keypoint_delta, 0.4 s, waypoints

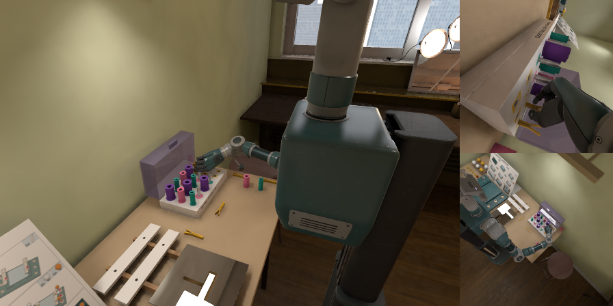R -158 621 956, -83 44 34, -39 -2 -92, 6, tips 15 32 124, 16 62 125, 6 44 68, -9 41 61, -21 40 55. Base. Camera 687, 0 49 87, 100 1 0

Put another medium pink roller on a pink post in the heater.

R531478489515516512505514495t500491500i499509500m500499504r499500503l500500503 B500500500
